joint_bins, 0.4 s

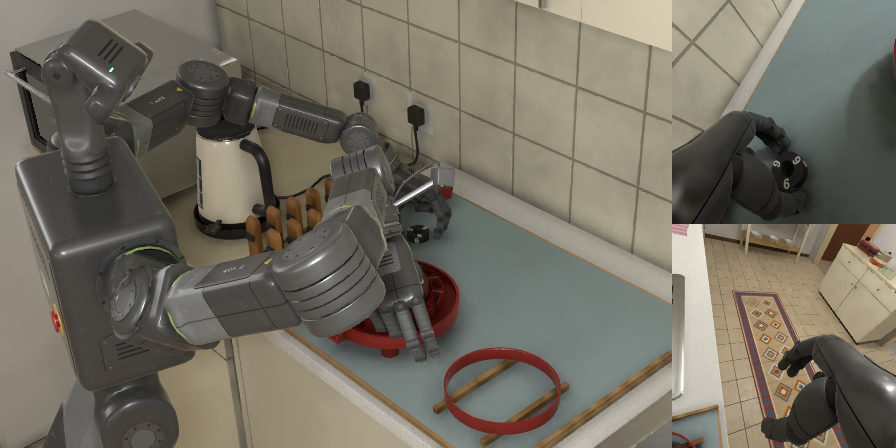R joints 142 53 -127 128 -80 115 -1, 329 -342 276, 26 -11 -96, -39 -92 0, 59, tips 15 10 125, 23 84 125, 6 83 126, -10 40 66, -22 39 59. L joints 85 41 -106 70 100 -33 -3, 607 227 28, -4 -8 -100, -88 48 0, 56, tips 15 -11 125, 24 -82 126, 6 -82 125, -10 -40 66, -21 -39 59. Torso joints 379. Base. Camera -188 -1380 1186, 31 79 -53, 91 -40 -7

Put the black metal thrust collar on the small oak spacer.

128 128 128 128 128 128 128 155 128 128 128 128 128 128 128 128 128 128 128 128 128 128 128 128 128 128 128 128 128 128 113 128 123 128 128 134 128 128 133 128 128 128 128 128 128 128 128 128 128 128
